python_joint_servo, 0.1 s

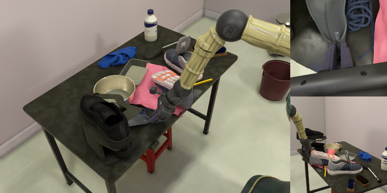R joints -16 74 5 88 -22 -14 3, 645 240 22, 44 31 -84, 58 -82 0, 10. Torso joints 742. Camera 151 857 916, 47 -55 -69, -77 -63 -3
arm.servo_j([-0.275, 1.293, 0.093, 1.533, -0.381, -0.239, 0.058])
arm.gripper.move(0.010)
torso.move(0.742)

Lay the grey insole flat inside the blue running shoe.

arm.servo_j([-0.270, 1.305, 0.098, 1.525, -0.385, -0.233, 0.057])
arm.gripper.move(0.007)
